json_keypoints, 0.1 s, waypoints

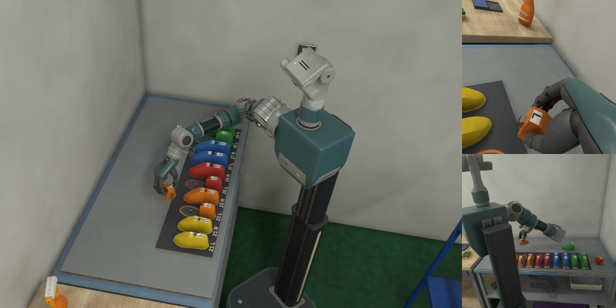R 374 -366 156, 1 27 -96, 100 0 1, 33, tips 15 21 124, 24 68 125, 6 71 125, -10 42 56, -22 41 51. Base. Camera 966 728 1519, -47 -57 -68, -81 59 7
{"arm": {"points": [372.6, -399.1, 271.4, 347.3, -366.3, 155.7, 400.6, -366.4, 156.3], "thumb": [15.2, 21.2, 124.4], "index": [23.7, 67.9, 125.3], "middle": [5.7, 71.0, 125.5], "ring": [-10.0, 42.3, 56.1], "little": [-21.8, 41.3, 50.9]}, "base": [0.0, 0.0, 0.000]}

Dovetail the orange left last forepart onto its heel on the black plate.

{"arm": {"points": [346.1, -368.3, 271.8, 318.3, -344.0, 155.9, 356.2, -331.9, 156.2], "thumb": [19.1, 57.2, 111.5], "index": [21.5, 50.0, 119.3], "middle": [5.2, 52.2, 118.4], "ring": [-10.1, 42.5, 55.9], "little": [-21.4, 41.3, 50.8]}, "base": [0.1, 0.2, 0.000]}
